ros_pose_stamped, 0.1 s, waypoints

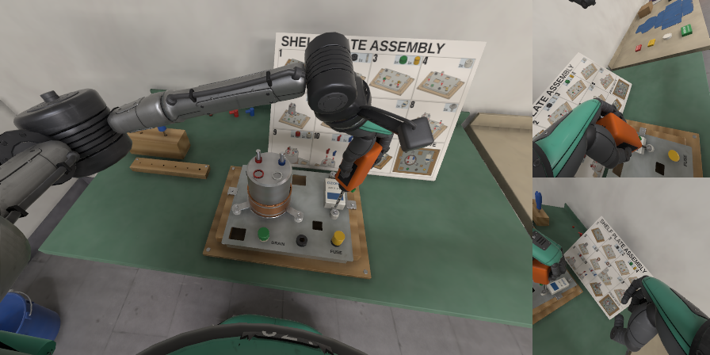R 428 -331 411, 0 0 -100, 94 34 0, 10, tips 18 29 107, 17 65 108, 6 44 74, -10 40 66, -22 39 59. L 400 -118 242, -4 -4 -100, -66 75 -1, 37, tips 10 -19 124, 22 -70 126, 4 -71 126, -13 -68 122, -28 -88 110. Base. Head 8 48. Camera 105 11 557, 61 9 -78, 14 -99 -1
right_pose: {position: {x: 0.4284, y: -0.3311, z: 0.4111}, orientation: {x: -0.573, y: -0.820, z: -0.002, w: 0.001}}
right_gripper: {position: 0.0104}
right_thumb: {thumb_x: 0.0176, thumb_y: 0.0290, thumb_z: 0.1066}
right_index: {index_x: 0.0175, index_y: 0.0653, index_z: 0.1083}
right_middle: {middle_x: 0.0063, middle_y: 0.0435, middle_z: 0.0740}
right_ring: {ring_x: -0.0100, ring_y: 0.0400, ring_z: 0.0659}
right_little: {little_x: -0.0217, little_y: 0.0391, little_z: 0.0591}
left_pose: {position: {x: 0.4000, y: -0.1176, z: 0.2424}, orientation: {x: 0.355, y: -0.935, z: 0.013, w: 0.024}}
left_gripper: {position: 0.0370}
left_thumb: {thumb_x: 0.0105, thumb_y: -0.0187, thumb_z: 0.1242}
left_index: {index_x: 0.0219, index_y: -0.0704, index_z: 0.1255}
left_middle: {middle_x: 0.0045, middle_y: -0.0709, middle_z: 0.1258}
left_ring: {ring_x: -0.0132, ring_y: -0.0683, ring_z: 0.1218}
left_little: {little_x: -0.0278, little_y: -0.0879, little_z: 0.1096}
base: {forward: 0.0000, left: 0.0000, turn_left: 0.000}
head: {pan: 0.142, tilt: 0.839}

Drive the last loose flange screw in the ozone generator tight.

right_pose: {position: {x: 0.4283, y: -0.3307, z: 0.4105}, orientation: {x: -0.573, y: -0.820, z: -0.002, w: 0.001}}
right_gripper: {position: 0.0112}
right_thumb: {thumb_x: 0.0177, thumb_y: 0.0286, thumb_z: 0.1066}
right_index: {index_x: 0.0175, index_y: 0.0646, index_z: 0.1082}
right_middle: {middle_x: 0.0062, middle_y: 0.0439, middle_z: 0.0728}
right_ring: {ring_x: -0.0101, ring_y: 0.0398, ring_z: 0.0655}
right_little: {little_x: -0.0212, little_y: 0.0397, little_z: 0.0586}
left_pose: {position: {x: 0.4539, y: -0.1190, z: 0.2540}, orientation: {x: 0.249, y: -0.968, z: 0.004, w: 0.032}}
left_gripper: {position: 0.0216}
left_thumb: {thumb_x: 0.0145, thumb_y: -0.0427, thumb_z: 0.1182}
left_index: {index_x: 0.0218, index_y: -0.0594, index_z: 0.1225}
left_middle: {middle_x: 0.0045, middle_y: -0.0666, middle_z: 0.1248}
left_ring: {ring_x: -0.0122, ring_y: -0.0623, ring_z: 0.1198}
left_little: {little_x: -0.0278, little_y: -0.0890, little_z: 0.1096}
base: {forward: 0.0003, left: -0.0001, turn_left: 0.001}
head: {pan: 0.146, tilt: 0.837}
